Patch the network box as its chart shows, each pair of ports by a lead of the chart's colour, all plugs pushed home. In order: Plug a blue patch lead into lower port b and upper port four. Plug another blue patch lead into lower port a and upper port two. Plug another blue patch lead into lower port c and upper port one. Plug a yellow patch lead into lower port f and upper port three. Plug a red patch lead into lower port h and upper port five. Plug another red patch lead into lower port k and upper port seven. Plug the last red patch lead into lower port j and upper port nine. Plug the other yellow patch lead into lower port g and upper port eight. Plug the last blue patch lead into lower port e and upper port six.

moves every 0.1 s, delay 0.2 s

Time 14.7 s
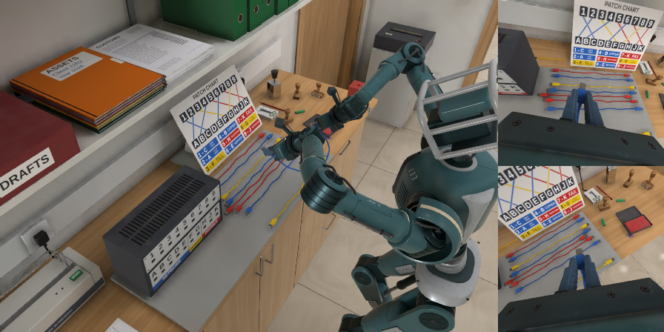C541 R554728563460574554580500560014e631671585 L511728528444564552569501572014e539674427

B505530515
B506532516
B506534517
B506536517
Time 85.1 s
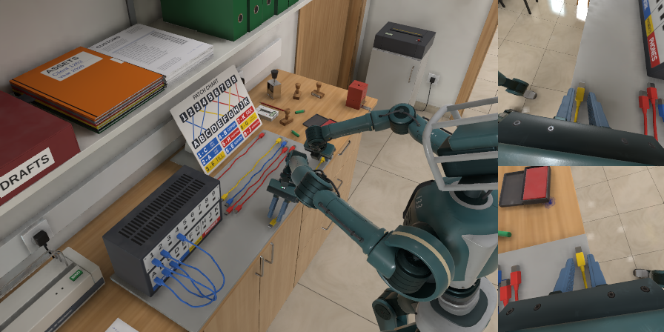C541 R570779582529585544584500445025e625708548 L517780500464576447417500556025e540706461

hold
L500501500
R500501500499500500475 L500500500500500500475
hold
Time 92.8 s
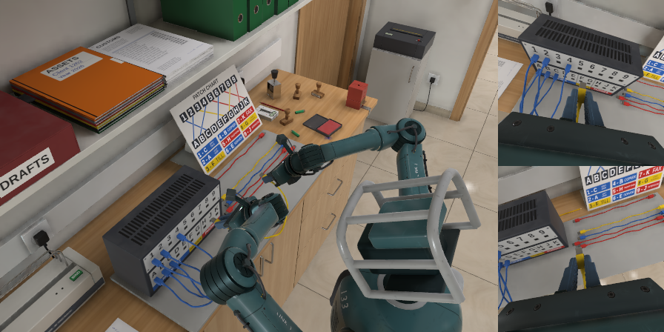C541 R509728496447574542562500579014e609688498 L475732453435567536549500587014e486669367

R496510496500496500500 L483550510497504495500e490529511
R496509497500497500500 L485545509497504496500
R497508498500498500500 L486539508497503496500
R498507499 L487530508
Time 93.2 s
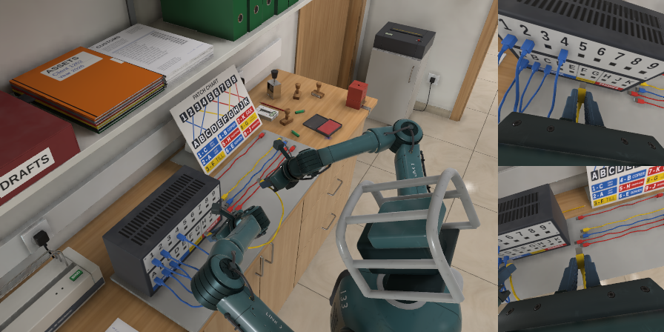C541 R507732495445574539558500582014e608689498 L468753458442573536553500585014e481681372

R499505499500499500500 L488523508500501499500
R500503499 L489514507
L490507506500500500500
L494502504
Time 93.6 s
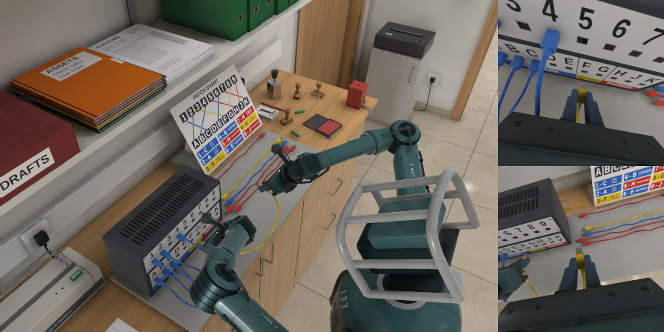C541 R506736494445574538556500583014e607690499 L462767462446576536556501583014e479692375

L497500502
L498499501
hold
hold
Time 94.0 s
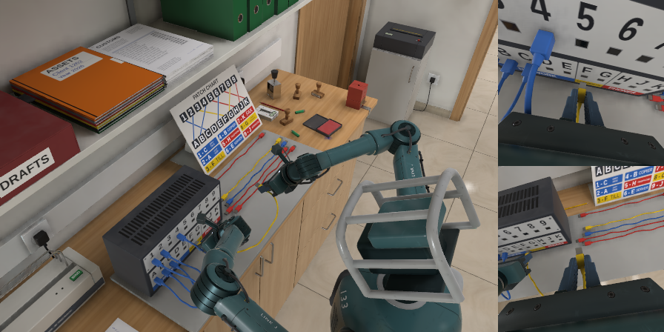C541 R506736494445574538556500583014e607690499 L459769464446576536556501583014e479694376

L500500500
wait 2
L499500501
L497500502
L496499503
L496500503
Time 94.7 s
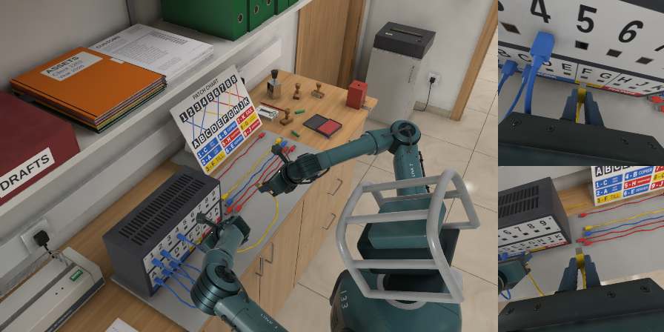C541 R506736494445574538556500583014e607690499 L459769464446576536556501583014e479695376

L495500503
L495500503
L496500503
L496500503
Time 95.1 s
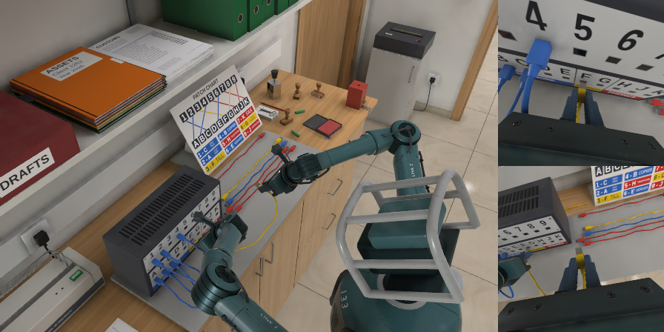C541 R506736494445574538556500583014e607690499 L457769465446576536556501583014e479696377

L494499503
L493499504501500500500
L492499505
L492499505
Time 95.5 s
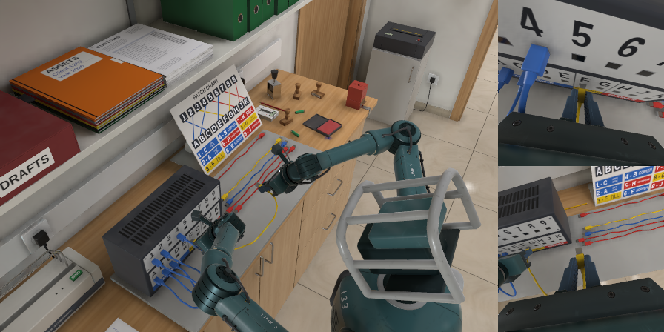C541 R506736494445574538556500583014e607690499 L455769466447577535556501583014e479697377

R499501501 L491500506
L489500506
hold
L492500504
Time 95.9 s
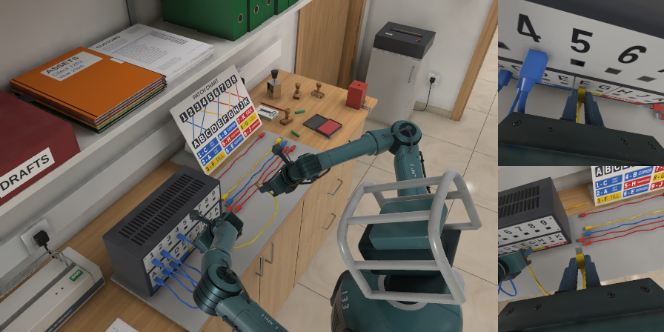C541 R506736494444574538556500583014e607690499 L454769467447577535555500583014e479698378

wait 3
L494500503
L496500502501501501510
L497499502501501501508
hold
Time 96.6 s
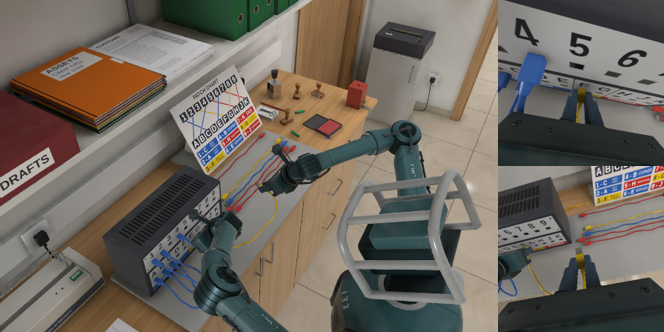C541 R506736494445574538556500583014e607690499 L454769467447577535555500583014e479698378

L500501500
L501500499500500500500
L510497493e500490497
L522490487e500480492
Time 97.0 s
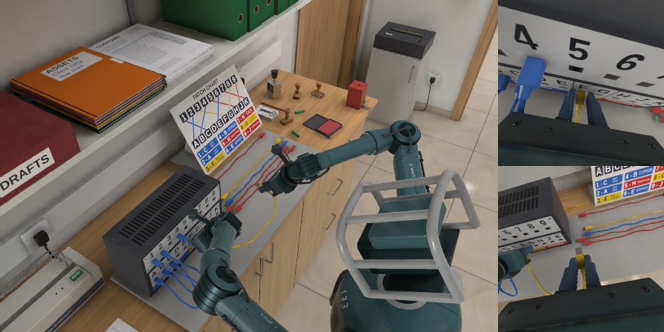C541 R506736494445574538556500583014e607690499 L453769468446576536556500583022e479698378

R499500498 L530476482e500471487
R498500497 L534463479e502464483
R496500495 L530452480500500500500
R492500492499500500500 L522447480
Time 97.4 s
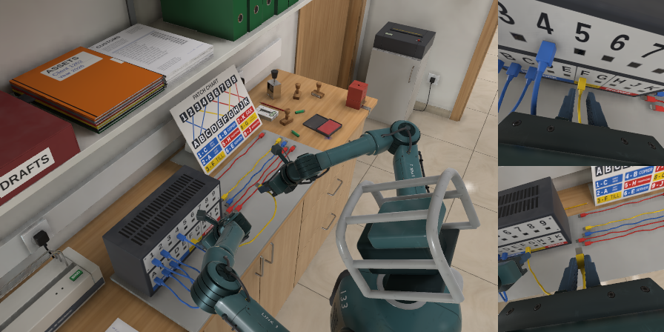C541 R506736494445574537556500583014e607690499 L461764462446576536556500583022e479690375

R481500482499500499500 L508451469500498500500
R471501470499500498500e459483493 L494462457501496501503
R463502462498500497500e448481487 L480474449501495501500
R460502459498499497500e445485483 L472484446501495501500e490487447
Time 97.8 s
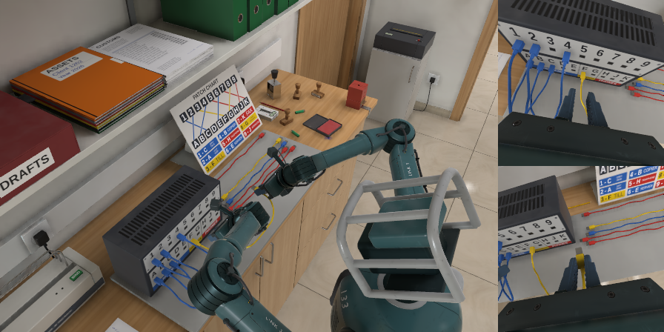C541 R501736490445575537556500583014e600688498 L471743452446576536555500584022e480674364

R459502458497499497500e445490480 L469489445501495502500e491492445
R459501458497499498500e448493476 L469490445500495502500e492498444
R459501458498499498500 L470490444500495502500e495502444
R459502458498499497500 L469490444501494502500e499505443
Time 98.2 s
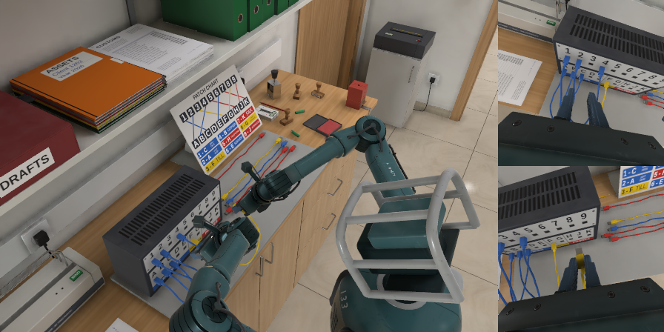C541 R484737472449579534555500583014e576681491 L460734428441574533549499587025e475668340

R459502458497500497500 L469490445501494502500
R459502459497500498500 L470490446500495502500e500523443
R461505464498499498500 L473492451500495501500e501526450
R465510472499499498500 L477493459500496501500
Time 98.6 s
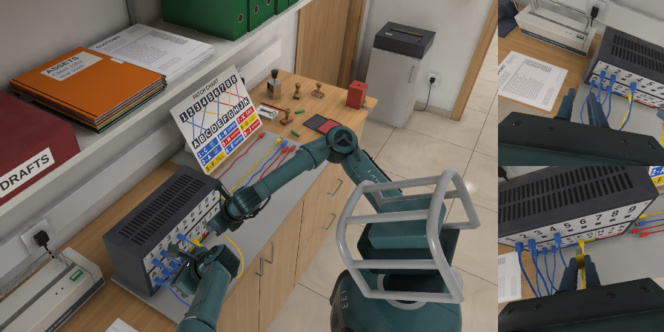C541 R466738453453583531555500584014e554681477 L446729404436571530542499591025e474671315

R473518488 L486495476500497501500
R480524502 L495498490
R486519509 L499499498
R489510508
